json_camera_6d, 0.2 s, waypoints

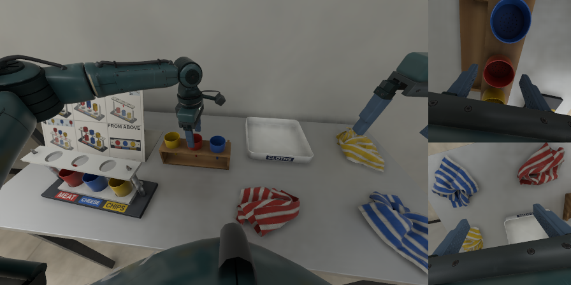R 332 -25 294, 0 73 68, -100 -7 7, 110. L -66 -23 544, 1 73 68, -19 67 -72, 72. Base. Head 6 43. Camera 477, 0 -73 -68
{"right": {"position": [0.332, -0.025, 0.294], "rotation": [-0.098, 0.679, -0.728, -0.995, -0.067, 0.072], "gripper": 0.110}, "left": {"position": [-0.066, -0.023, 0.544], "rotation": [0.983, 0.123, -0.139, -0.185, 0.671, -0.717], "gripper": 0.072}, "base": [0.000, 0.000, 0.000], "head": [0.098, 0.750]}

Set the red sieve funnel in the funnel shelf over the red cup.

{"right": {"position": [0.333, -0.025, 0.294], "rotation": [-0.098, 0.679, -0.728, -0.995, -0.067, 0.072], "gripper": 0.110}, "left": {"position": [-0.066, -0.012, 0.556], "rotation": [0.982, 0.123, -0.142, -0.188, 0.673, -0.715], "gripper": 0.072}, "base": [0.000, 0.000, 0.000], "head": [0.098, 0.750]}
